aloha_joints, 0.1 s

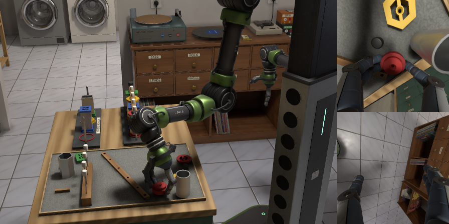R joints 15 -19 111 0 -102 0, 384 -302 820, 50 -14 -86, 83 -22 51, 126, tips 0 -75 146, 12 74 147, -12 74 147. L joints 91 6 93 -40 -103 -88, 3 631 859, 1 0 -100, -98 -20 -1, 47, tips 0 34 145, 12 -31 146, -12 -31 146. Torso joints 694. Base. Camera -963 1337 1717, 71 -55 -44, -62 -79 -1
[1.597, 0.109, 1.621, -0.695, -1.801, -1.538, 0.37, 0.000, 0.034, 0.145, 0.012, -0.031, 0.146, -0.012, -0.031, 0.146, 0.265, -0.325, 1.946, -0.002, -1.778, -0.004, 1.00, 0.000, -0.075, 0.146, 0.012, 0.074, 0.147, -0.012, 0.074, 0.147, 0.694, 0.000, 0.000, 0.000]

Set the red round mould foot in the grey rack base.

[1.484, 0.096, 1.750, -0.713, -1.840, -1.677, 0.25, 0.000, 0.019, 0.142, 0.012, -0.019, 0.144, -0.012, -0.019, 0.144, 0.265, -0.324, 1.945, -0.002, -1.778, -0.004, 1.00, 0.000, -0.075, 0.146, 0.012, 0.074, 0.147, -0.012, 0.074, 0.147, 0.694, 0.000, 0.000, 0.000]
